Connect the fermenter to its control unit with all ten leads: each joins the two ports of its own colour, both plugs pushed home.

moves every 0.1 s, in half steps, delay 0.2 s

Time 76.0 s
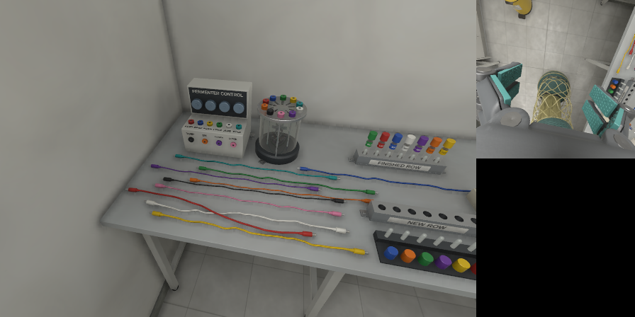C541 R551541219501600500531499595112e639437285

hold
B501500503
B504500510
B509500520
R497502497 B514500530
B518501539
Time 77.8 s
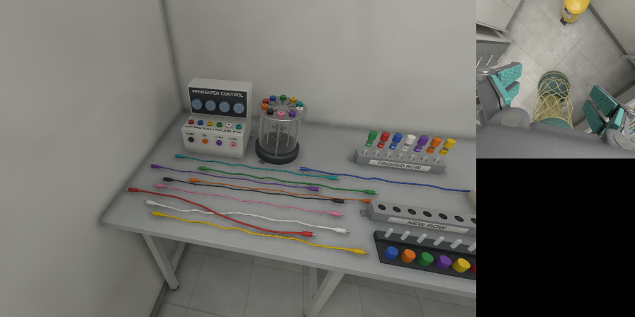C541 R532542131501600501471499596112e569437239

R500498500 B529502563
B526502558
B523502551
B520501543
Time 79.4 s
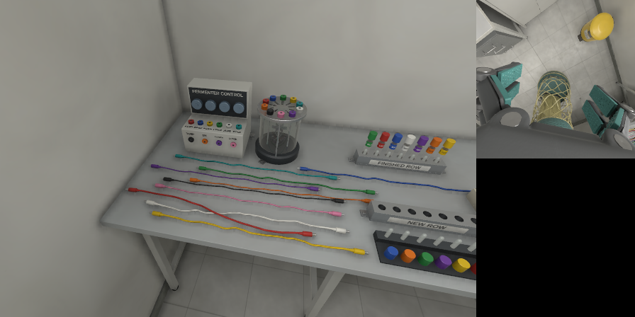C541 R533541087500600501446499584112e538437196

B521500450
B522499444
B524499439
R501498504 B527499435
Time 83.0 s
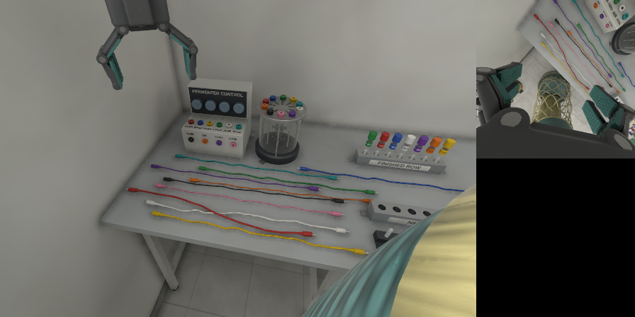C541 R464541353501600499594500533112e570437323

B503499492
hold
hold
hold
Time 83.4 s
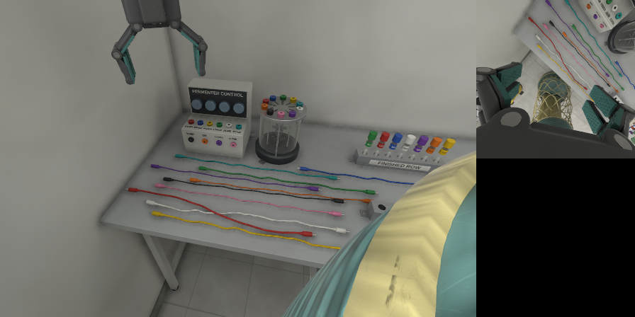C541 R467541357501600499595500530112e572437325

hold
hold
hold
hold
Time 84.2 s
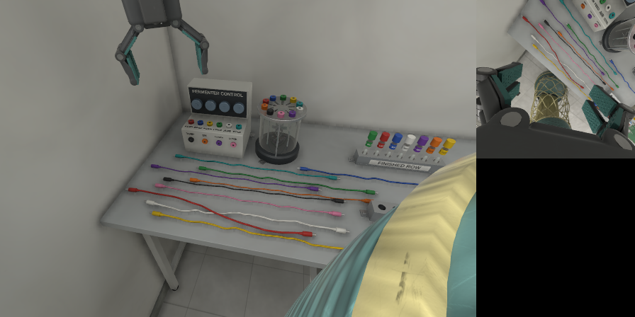C541 R469541358508600503595492529106e569437323

R509502512518506465460e420504455
R509502512516506467470e433514480
R507504512516508467500e449524509
R507504512518508467500e457530527
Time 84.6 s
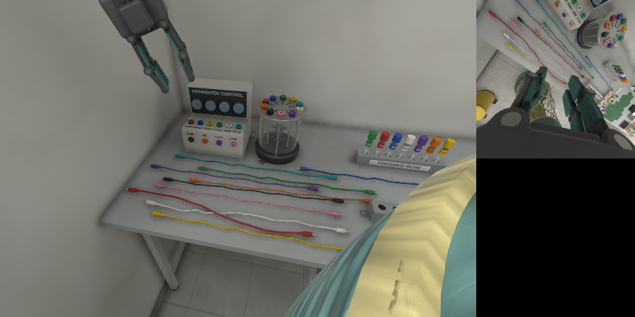C541 R470542360533593515591465522029e553436312

R509504512518510467500e459534534
R511502515518510467500e454532522
R511504515517510469500e454534520
R511504515519512470500e461538534
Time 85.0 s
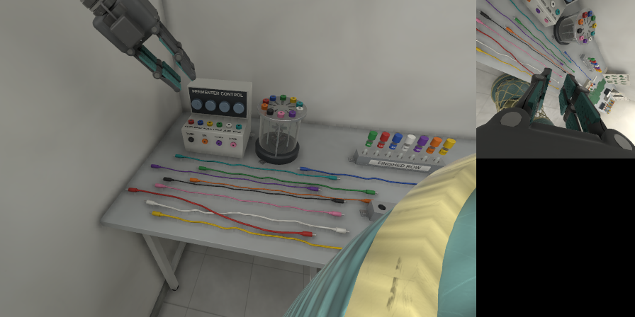C541 R472542363556580523580441510026e543442316

R512504519519514470500e467544546
R515504524521516472500e472546549
R518508527523518479500e478540540
R519508531525520487500e481524518
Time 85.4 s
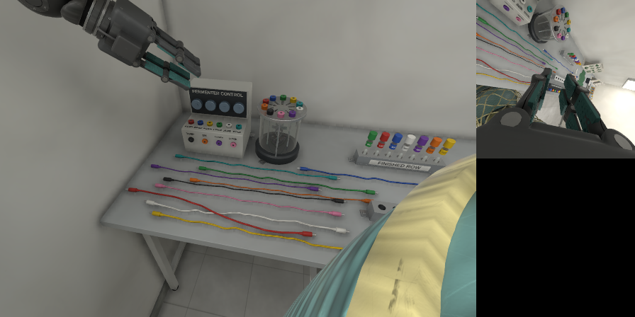C541 R474543367574561527565424493026e534450323

R521508534526516504500e498504501
R519508533525508518500e521486499
R516508528522500528500e541474499
R515508524517494533500e553470500
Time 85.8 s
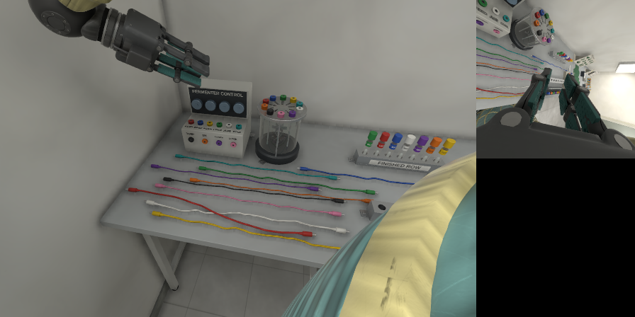C541 R478545374580554527560426470026e531455328

R510506521515490534500e567474511
R506502518513488534500e576478520
R507504516511486533500e573476515
R507504514511486533500e569476506
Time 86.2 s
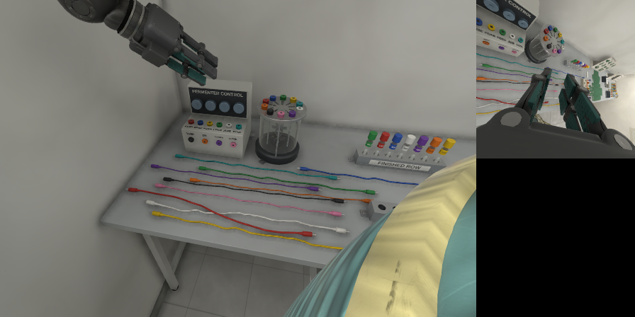C541 R481546380564566539577447465026e543450329

R504502511511484533500e569476502
R504502511511484531500e569480502
R504502511511482531500e569482502
R504502511511482531500e569484502
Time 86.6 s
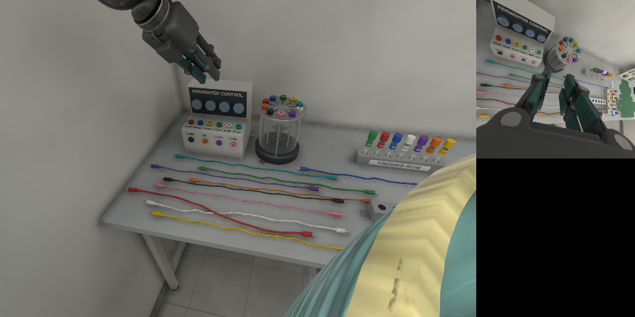C541 R482547383541575551591470471026e558444331

R504502509511480531500e569488502
R502502509510482529500
R501500504504488517500
hold
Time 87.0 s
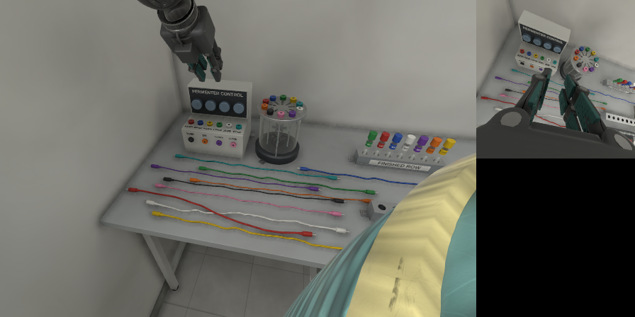C541 R483548386515577562598495483026e573441331

hold
hold
hold
R526520504493514503500
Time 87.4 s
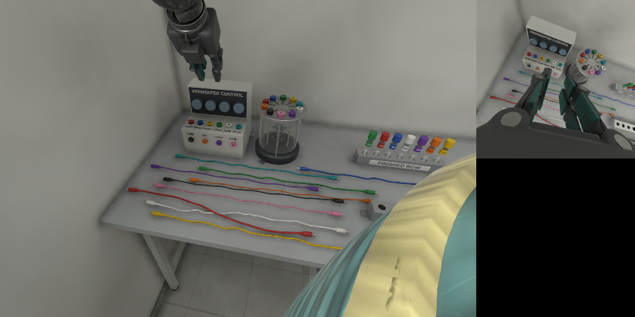C541 R483548386509577563599500486026e578440332

R550540507487528505500
R557546509482532506500e525520534
R558546507480532506500e534524541
R560548508480532508500e540526540
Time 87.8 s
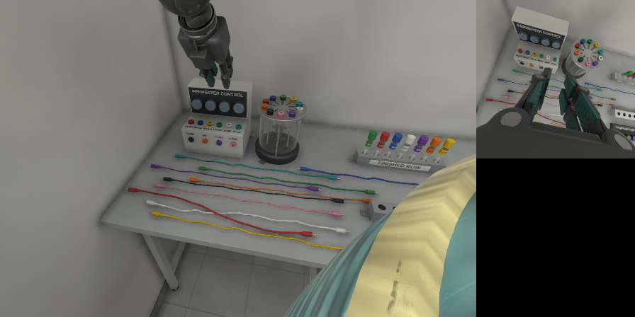C541 R490554387515581557596501473026e579442334

R558548507479530510500e545528537
R560548506479528512500e553530539
R562548506479528512500e561532539
R562548508478528513500e565536538
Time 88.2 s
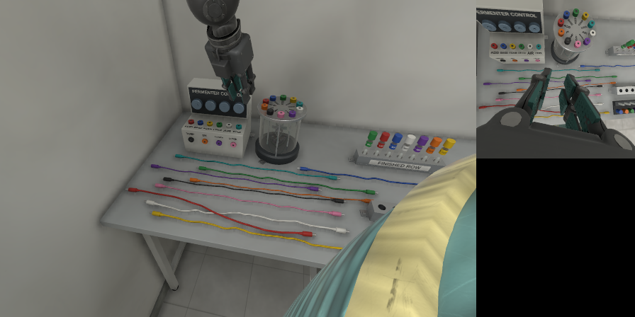C541 R503565389520590539587501451026e588447342

R560550508478526513500e571540537
R560550508478526515500e580544535
R562552506479526518500e587548532
R562550508481524520500e592550527
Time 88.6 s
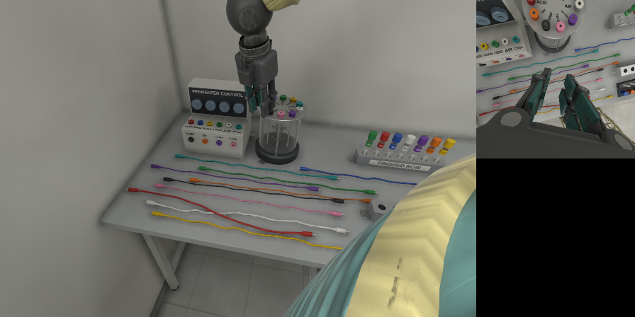C541 R516576390517597520575500434026e602455350

R564550509481524520500e595554522
R562550508481524520500e599558517
R562550508482524523500e602562511
R562550508486524524500e604564503
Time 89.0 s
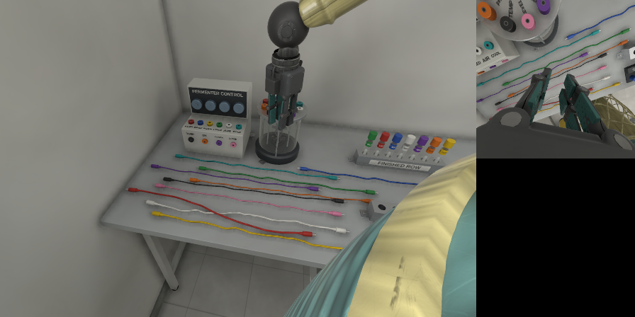C541 R531587392504600503561500421026e623466357

R562550508486526524500e605568498
R560550508488526524500e605570489
R560550508490524524500
R560548508492524525500
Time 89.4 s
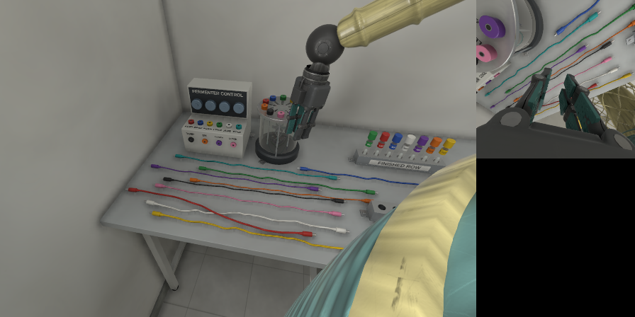C541 R544599394485599492545500411026e646480358

R559548510492526525500
R559548510494528525500e601582462
R559548510496528526500
R557546509497528524500
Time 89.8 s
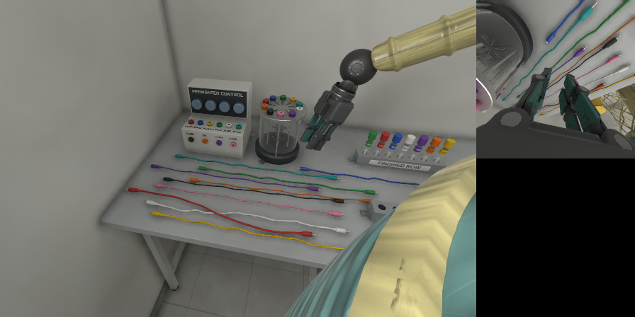C541 R557610396465593491527501404026e668496353

R555544509497530522500
R554544508499530520500e575578443
R555544509499530520500
R557544509500532518500
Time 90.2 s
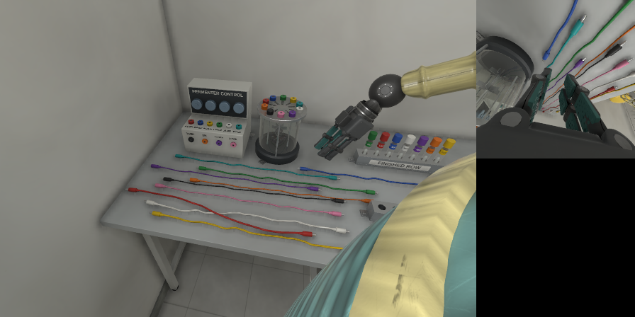C541 R570620398447585499504501400026e687513342

R551540510500530516500
R528522504502518511500
hold
R496500499
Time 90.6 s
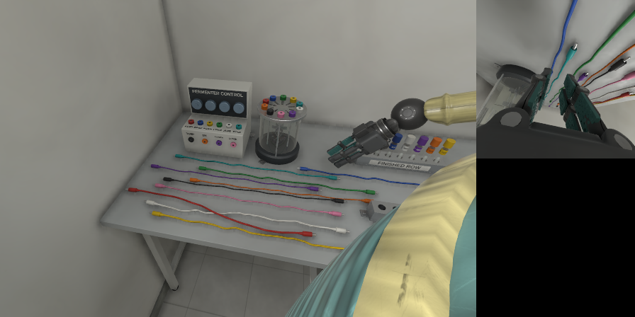C541 R582630400437577511482500402026e701529329

hold
hold
hold
R480506506503502513495
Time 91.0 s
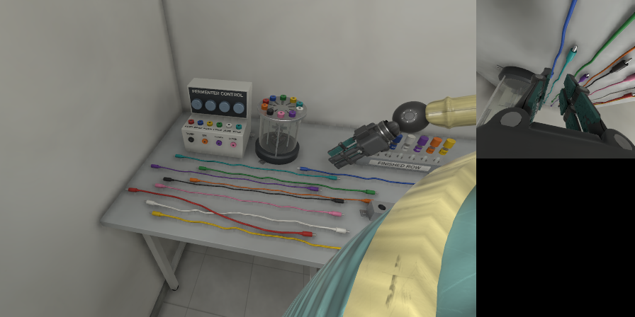C541 R582630400437576512481500402026e702531327

R461512509505504524500
R460514511504504526500e497532514
R465512510505502524500e494532515
R467510509505502522500
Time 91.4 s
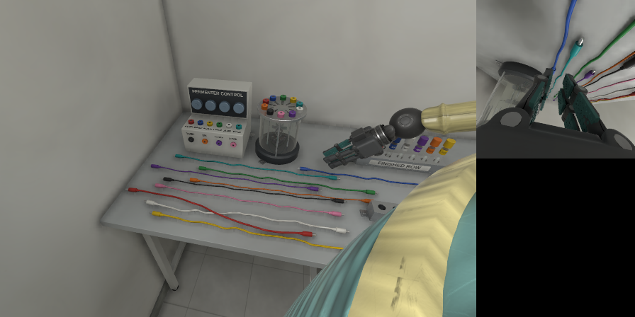C541 R577632402429569515480500402021e702534329

R472510508506504518500
R476508507505504515500
R476506505505502515500
R478508505503502515500e499538504
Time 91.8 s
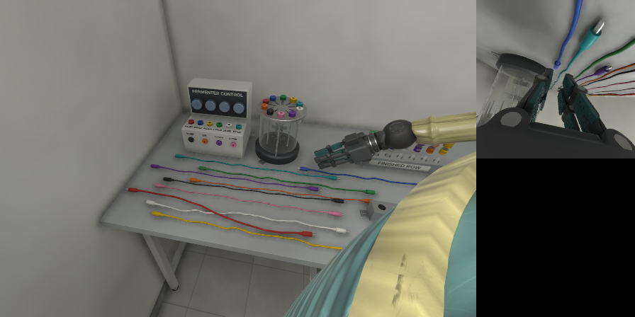C541 R570634404420557518478500402021e701542332

R478510505503502515500
R478510505503502513500
R481512504503502513500e498540501
R479510503503502513500e495536505
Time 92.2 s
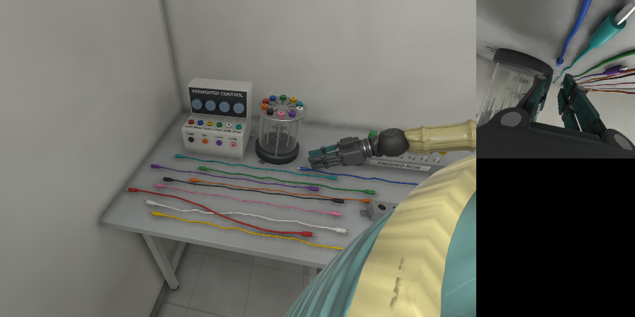C541 R565636405414547520477500403021e701550333

R481516502503502513500e495534505
R489524502e495528505
R496528501
R498524500
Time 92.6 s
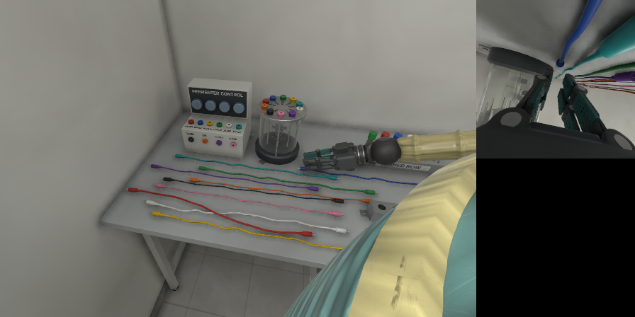C541 R561639406411539523475500403021e699558334

R499518498
R500510498
R500510500500500500500
hold
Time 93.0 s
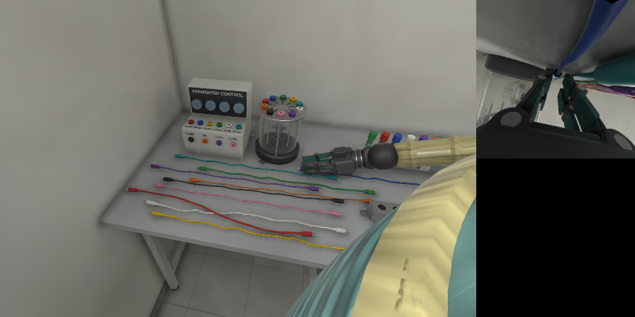C541 R561642406410538523475500403021e699561335

hold
R499510498
R496510499
R492510500
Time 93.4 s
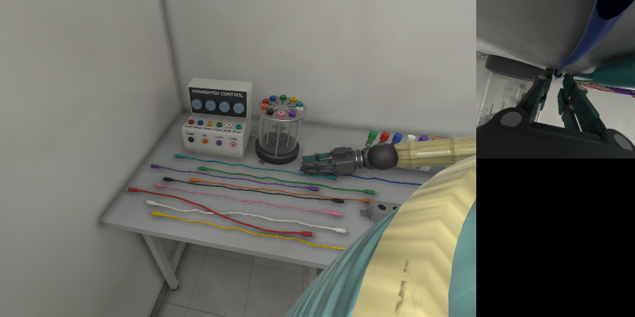C541 R561643406410537523475499403021e699562335

R487510501
hold
hold
hold
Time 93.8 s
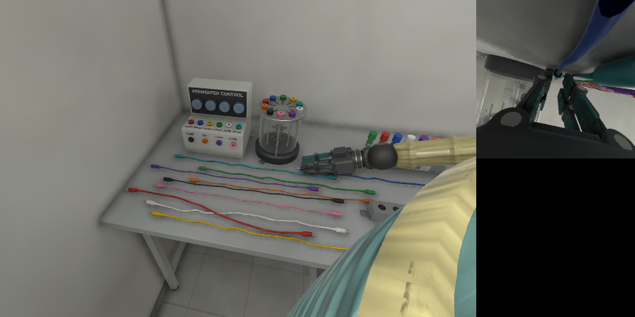C541 R561643406410537522476499403021e698562335

R494510501502502499479
hold
hold
hold
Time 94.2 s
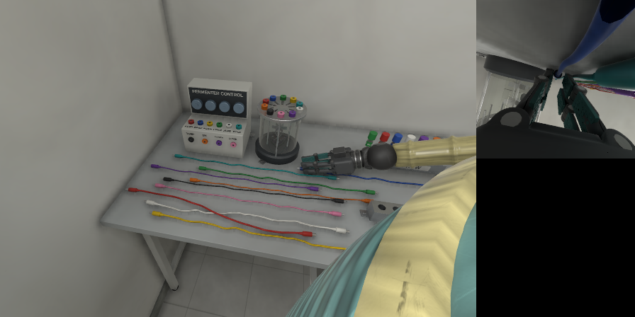C541 R560643407410537523475500403015e698562335

hold
hold
R492480498499498498500
R491456496
R489442493503494495500e504460499
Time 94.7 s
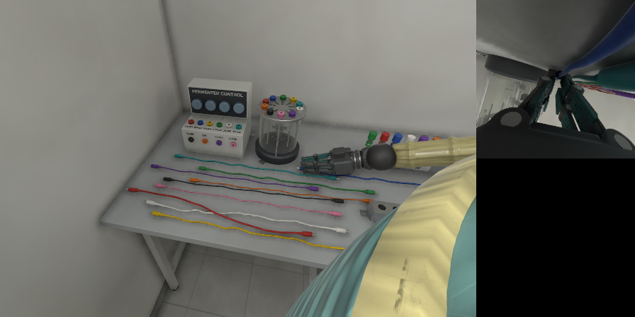C541 R560643407410537524475501403012e698562335

R484442488509490490500e501458502
R483444486509488488500e499456506
R481448485507488487500
R479450485507488487500e493452511
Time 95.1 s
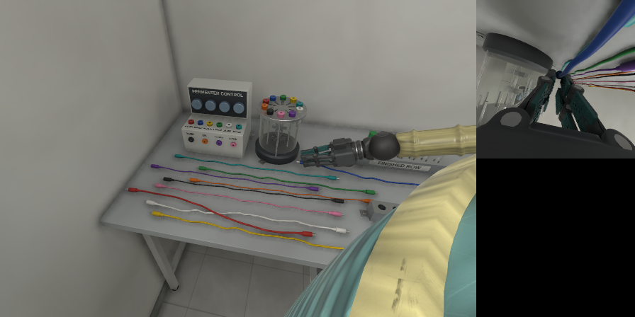C541 R558633405411541521479504402012e699554335

R477446482509486486500e492460508
R478444481510486484500e492452508
R472432477513482480500e490454508
R466422478516480477500e485452513
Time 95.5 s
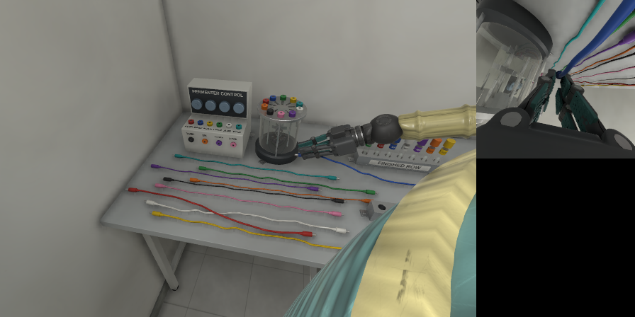C541 R554622402414549515489512401012e697544337

R460426478514478475500
R454432485514478475500
R450444493516478475500
R445450500516478475500
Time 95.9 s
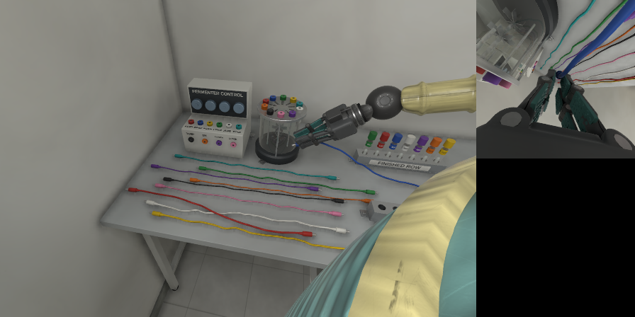C541 R547606397422561510506523403012e694533340

R441458505514478475500
R438466512514480475500
R432470517516480475500
R430474521516478475500
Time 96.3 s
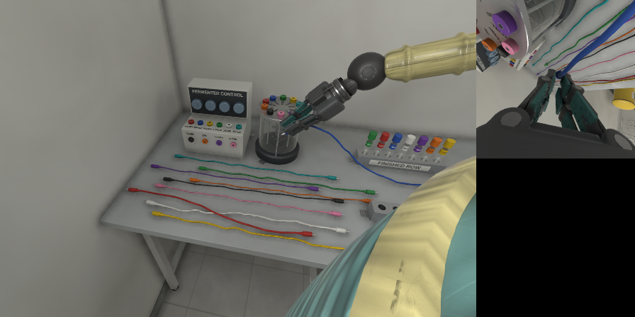C541 R536595397434575506527531409012e680514351

R427480522516478477500e394440549
R424486528516480477500e391448547
R422490533518480475500e381452542
R420494535518478475500
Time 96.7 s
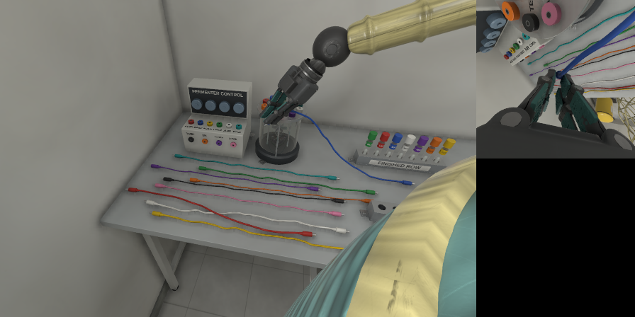C541 R521589401448585505547534419012e657499362

R418494536516478475500
R417498538516480475500
R417500540518480477500e373480524
R414500542518478477500e374490520
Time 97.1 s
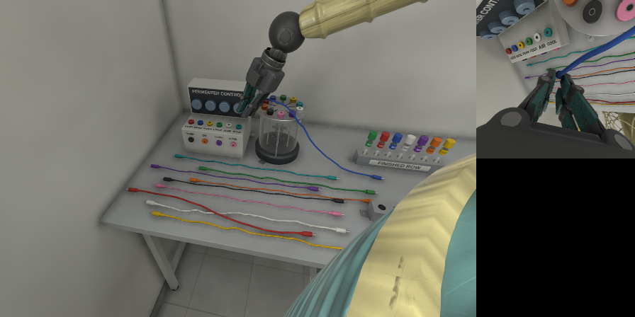C541 R503587409464593508566532432012e630489370

R416500544518478475500e371492515
R416502542518480475500e371496509
R414500542518480475500e372500503
R418502543518480475500e375508500
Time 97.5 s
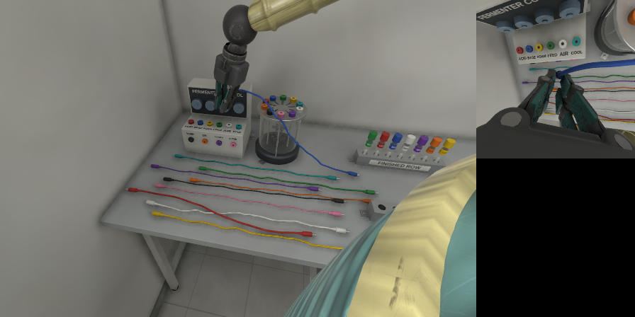C541 R485588419479597515582525448012e602487375

R424508544518478475500
R437518543518478477500
R460536540518480477500
R482548535515482479500e434528499
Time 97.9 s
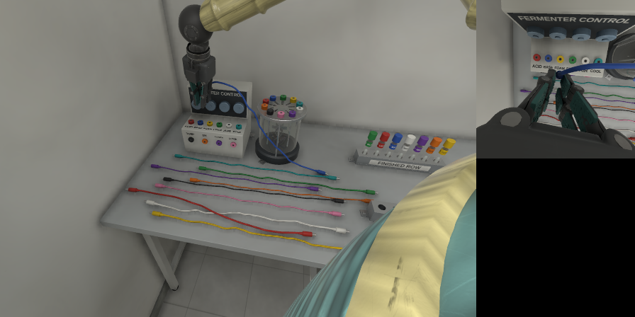C541 R467588428495597524592514464012e574489375

R498552528512484482500e456528502
R505544522509488488500e473520502
R504522509e487508501
R502504500502500499500e498500500
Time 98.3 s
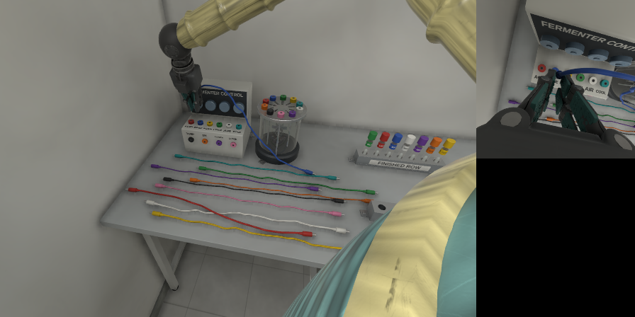C541 R461598436506594534598502479012e559494375

hold
hold
hold
R500520498
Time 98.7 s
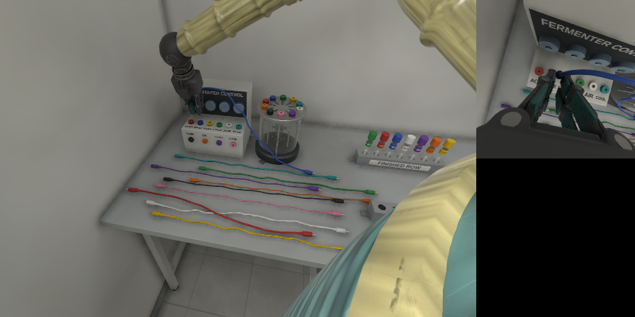C541 R461600437507593537598500481012e557495375

R499538496
R497540497500498500500
R498530500e499516506
R500524498e501516506
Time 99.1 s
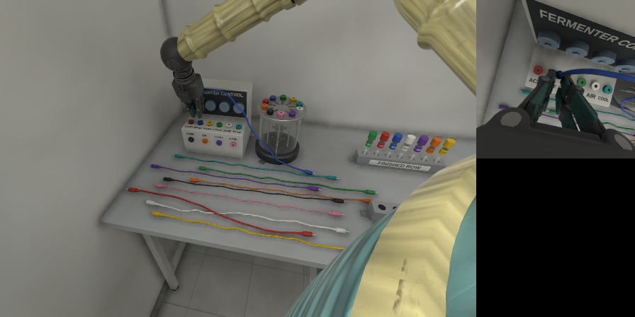C541 R461605436508593537598500481012e556497375

R502520499
R500516500
R498512500
R499510498
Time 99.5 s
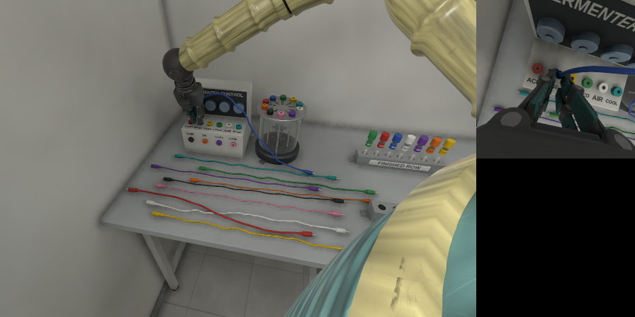C541 R461611436507593537598500481012e555500377

hold
hold
hold
R500518500499500498500
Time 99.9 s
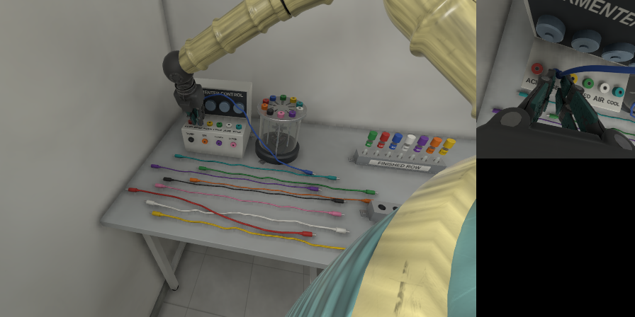C541 R461611436507592538598500481012e554500376

R502528499499500496500
R504540499495500495500
R504550499490500498500
R506552499488500499500
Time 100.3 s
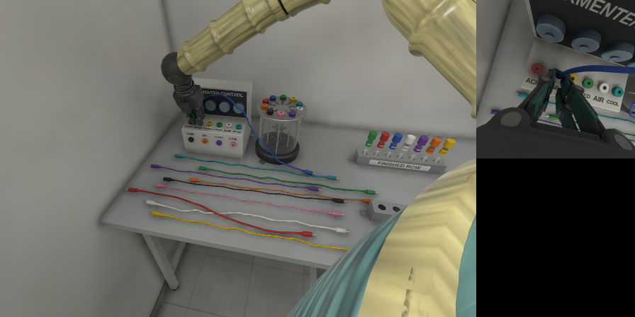C541 R461611436509591540598499481012e553500376

hold
hold
R504538501490500498500e507530514
R504524501
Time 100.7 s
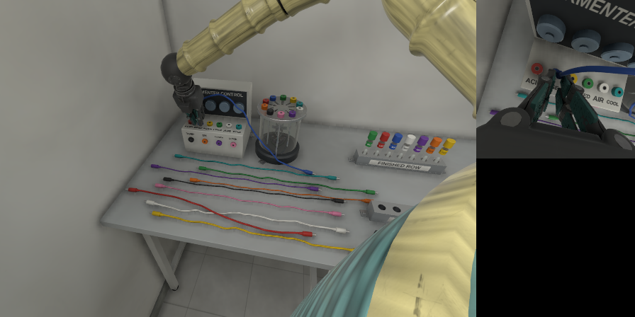C541 R461612436509591540598498481012e552500375

R502510500492500500500
R502500500498500501500
R500498500
hold
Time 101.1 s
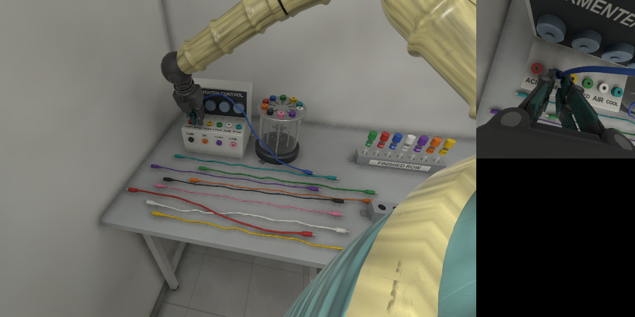C541 R461611436509592539598498482012e553500376

hold
hold
hold
hold
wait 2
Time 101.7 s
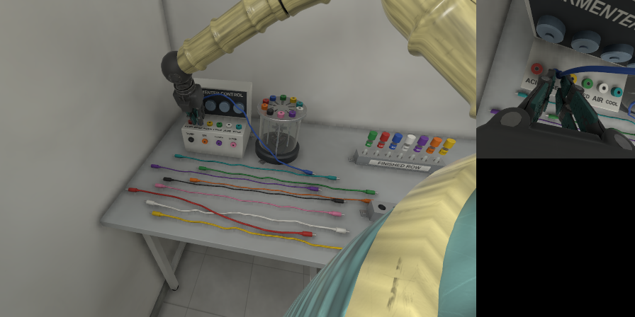C541 R461611436509592538598498482012e553500376

hold
R500510498498500500500
R500520498496500499500
R502530499496500499500e498524510
R502540499492500498500e501530513
R504550499e501536515
